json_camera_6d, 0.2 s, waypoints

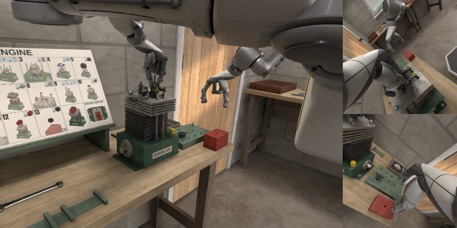R 182 -51 952, -6 95 29, -73 -24 64, 83, tips 10 1 134, 26 101 136, 7 100 135, -11 44 71. L -58 -111 785, -7 95 30, -82 12 -56, 1, tips 17 -39 134, 17 -63 136, 7 -48 69, -11 -45 61. Base. Camera 422, 6 -95 -29
{"right": {"position": [0.182, -0.051, 0.952], "rotation": [-0.686, 0.170, -0.708, -0.725, -0.243, 0.644], "gripper": 0.083, "thumb": [0.010, 0.001, 0.134], "index": [0.026, 0.101, 0.136], "middle": [0.007, 0.100, 0.135], "ring": [-0.011, 0.044, 0.071]}, "left": {"position": [-0.058, -0.111, 0.785], "rotation": [0.568, 0.284, -0.773, -0.820, 0.118, -0.560], "gripper": 0.001, "thumb": [0.017, -0.039, 0.134], "index": [0.017, -0.063, 0.136], "middle": [0.007, -0.048, 0.069], "ring": [-0.011, -0.045, 0.061]}, "base": [0.000, 0.000, 0.000]}

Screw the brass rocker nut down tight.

{"right": {"position": [0.182, -0.051, 0.951], "rotation": [-0.686, 0.170, -0.708, -0.725, -0.243, 0.644], "gripper": 0.083, "thumb": [0.011, 0.002, 0.134], "index": [0.026, 0.100, 0.136], "middle": [0.007, 0.100, 0.135], "ring": [-0.011, 0.045, 0.070]}, "left": {"position": [-0.057, -0.111, 0.785], "rotation": [0.419, 0.292, -0.860, -0.906, 0.075, -0.416], "gripper": 0.000, "thumb": [0.018, -0.051, 0.131], "index": [0.019, -0.051, 0.131], "middle": [0.007, -0.048, 0.068], "ring": [-0.011, -0.046, 0.061]}, "base": [0.000, 0.000, 0.001]}
